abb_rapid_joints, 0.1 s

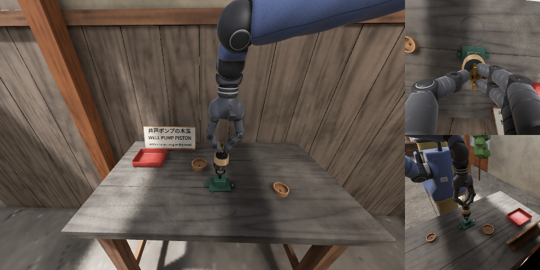R joints 141 29 -113 121 -70 38 91, 589 -78 210, 1 0 -100, 1 100 0, 9, tips 0 -16 176, 15 15 178, -15 16 178. Torso joints 451. Camera 146 -4 494, 88 0 -48, 0 -100 0
MoveAbsJ [140.7,28.7,-113.3,121.2,-69.5,38.4,90.9], vmax, fine, tool0;
g_MoveTo 9.3;
Set_thumb [0.0,-16.5,176.2];
Set_index [15.2,14.9,177.6];
Set_middle [-15.2,15.8,178.2];
Set_torso [451.3];

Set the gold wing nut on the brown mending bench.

MoveAbsJ [141.9,28.5,-113.7,120.6,-69.5,39.6,90.4], vmax, fine, tool0;
g_MoveTo 0.0;
Set_thumb [0.0,-8.6,173.5];
Set_index [15.2,9.8,175.5];
Set_middle [-15.2,9.5,175.8];
Set_torso [452.2];
